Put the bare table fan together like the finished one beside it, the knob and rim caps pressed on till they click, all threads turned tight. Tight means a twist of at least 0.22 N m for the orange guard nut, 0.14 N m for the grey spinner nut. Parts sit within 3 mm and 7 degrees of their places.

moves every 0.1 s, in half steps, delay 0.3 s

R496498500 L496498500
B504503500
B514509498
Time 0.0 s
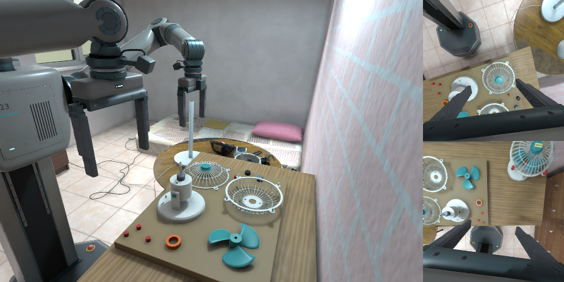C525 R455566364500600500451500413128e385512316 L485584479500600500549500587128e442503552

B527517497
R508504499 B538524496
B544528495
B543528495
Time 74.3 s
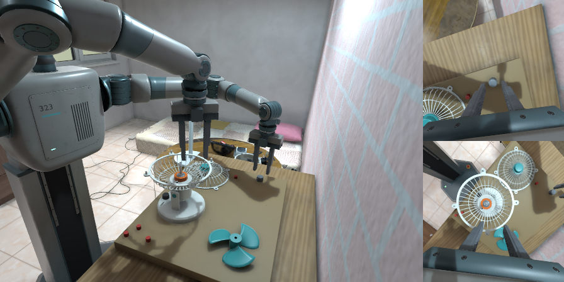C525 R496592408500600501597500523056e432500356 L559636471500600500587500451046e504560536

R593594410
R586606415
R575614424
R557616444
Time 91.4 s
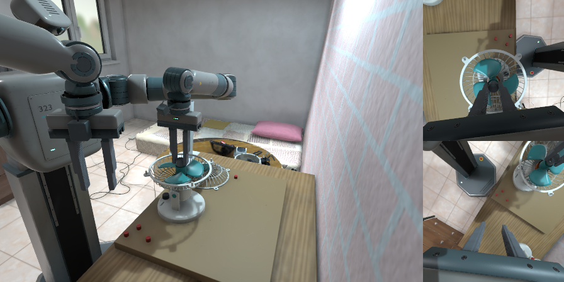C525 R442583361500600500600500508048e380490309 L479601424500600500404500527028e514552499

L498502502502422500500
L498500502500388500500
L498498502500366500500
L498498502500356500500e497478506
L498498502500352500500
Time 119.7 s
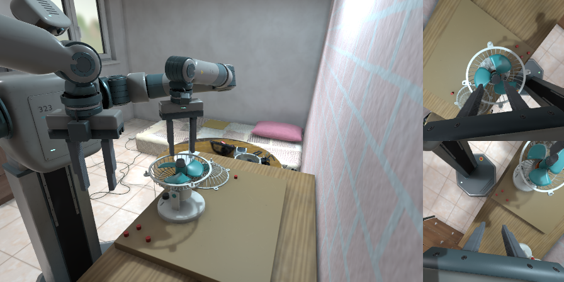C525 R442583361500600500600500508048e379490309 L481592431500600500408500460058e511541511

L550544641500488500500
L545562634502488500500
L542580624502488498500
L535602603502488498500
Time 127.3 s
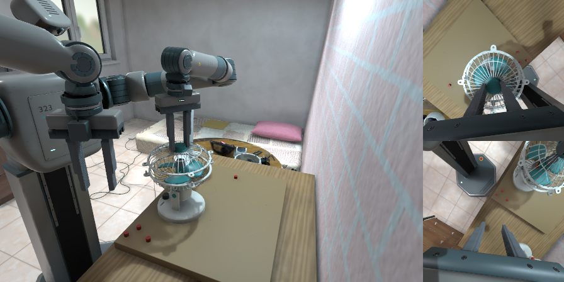C525 R442583361500600500600500508048e379490309 L479589424500600501416501445040e513539499

L498512500
L498512500
L498512502
L498512502
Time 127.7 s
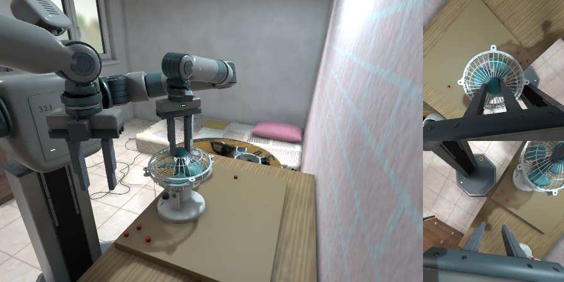C525 R442583361500600500600500508048e379490309 L479592424500600501416501445040e513541499

L498512502
L498510502
L498508502
hold
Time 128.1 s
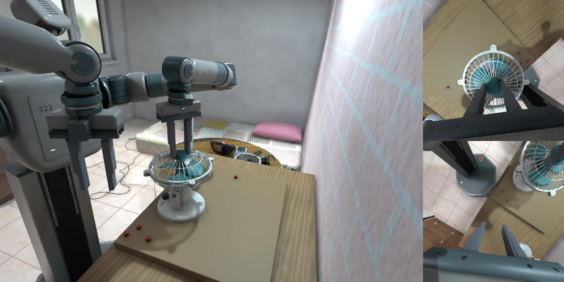C525 R442583361500600500600500508048e379490309 L479594424500600501416501446040e513542499

hold
hold
R497510508500492500482 L498500500500500498516
R498524516500484500500
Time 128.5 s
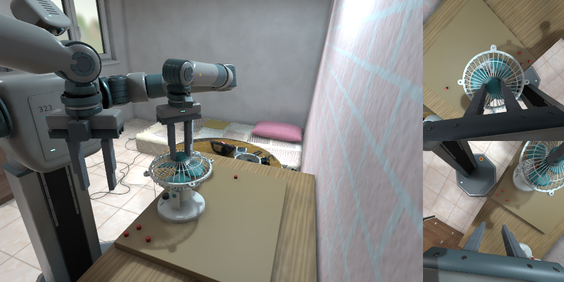C525 R442583361500600500600500508048e379490309 L479596424500600501416500446040e513543499

R497548528500466500500 L498498500
R498566538500450500500 L498494502500500500500
R497582546500430500500 L498482502
R496592554500414500500 L502466504
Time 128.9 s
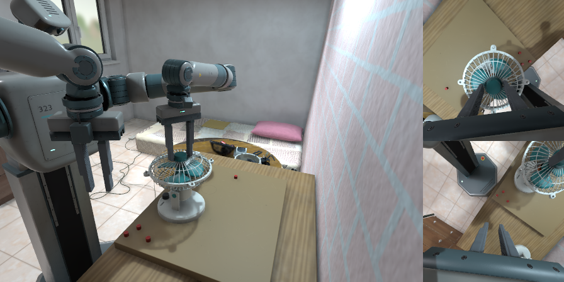C525 R442587363500600500599500515030e382491309 L479596424501600501416501446056e513543499

R496598556500404500500e586564504 L514444516500496500500
R493598558502398500500e587566510 L532434534500490500500
R494598556502396500500 L563452562500478500500
R494598556502396500500 L589482587500466500500e479506616
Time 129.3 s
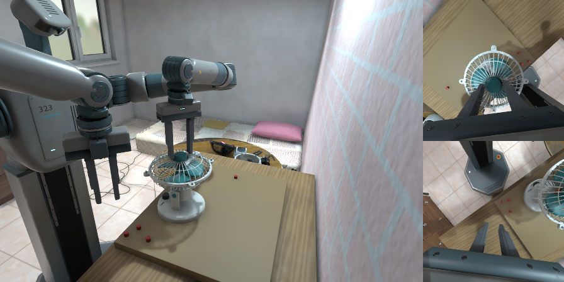C525 R441601371500600499583501556030e395500309 L480592424501600501416501445056e513541500

R496602556500398498500 L607518605500456500500
R496604556500400498500 L612540609500448500500
R496600552500414498500e581578531 L612554611500444500500
R495592544502430500500e569570530 L612560609500440498500
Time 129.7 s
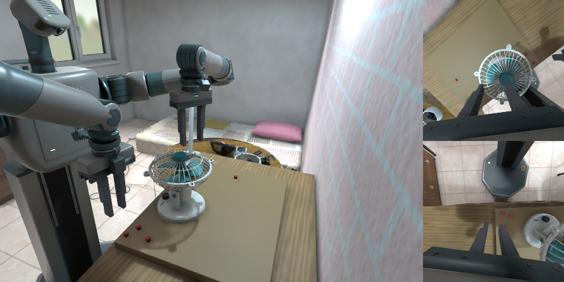C525 R441617380499600500538501592030e409511312 L492587436500600500426500433056e510540516

R495574530502456500500 L611566607500440498500
R496556520502476500500 L607572605500440498500
R497536510 L602584598502440498500
R498520504 L594598591502440498500
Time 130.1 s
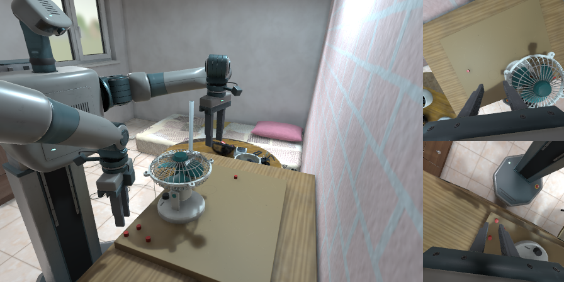C525 R441633387499600500497500600030e421522317 L511597454499600500451500413056e504548536

R498508500500500498500 L580616576500444496500
L563630562500450496500e478540534
L542630541500458496500e486536520
L523618525500468498500
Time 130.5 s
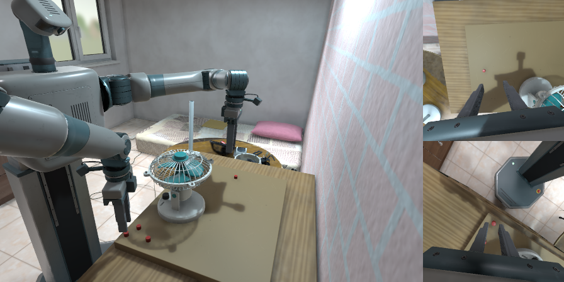C525 R441638389500600500492500600030e423527318 L527612469499600500483500402056e497555547

L509594509500480498500
L502568502500488498500
L498542500
R496500500 L496524500
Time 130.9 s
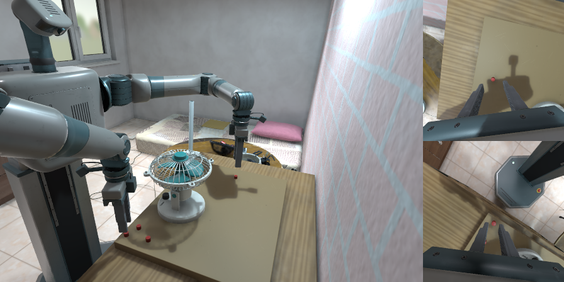C525 R441638389500600500492500600030e423527318 L533632474500600500503500400056e495561551

hold
hold
hold
hold
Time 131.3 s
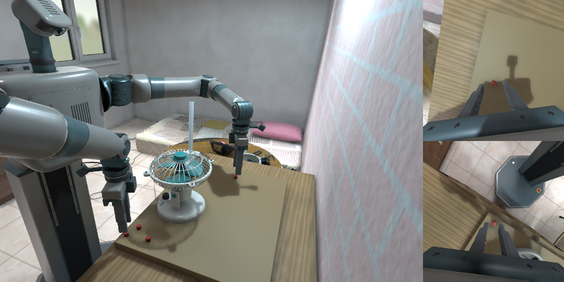C525 R441638389500600500493500600030e423527318 L533638474500600500505500400056e495563551

R498514502
R496530502
R496540502
R496540500
R496530500
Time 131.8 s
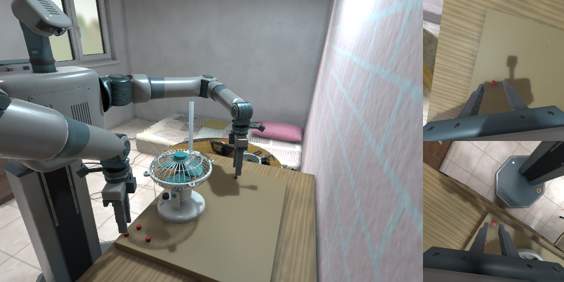C525 R441640389500600500492500600030e424528318 L533638474500600500505500400056e495563551

R496520500
hold
hold
hold
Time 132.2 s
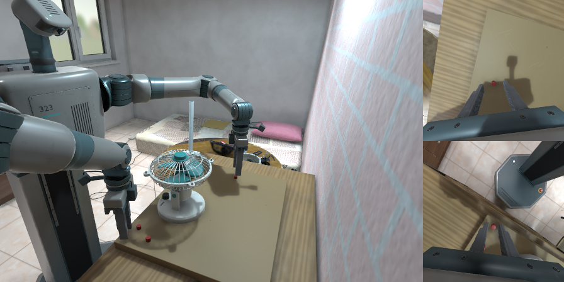C525 R440646389500600500493500600030e426533318 L533638474500600500505500400056e495563551

hold
R498498500500500500470
hold
hold
hold
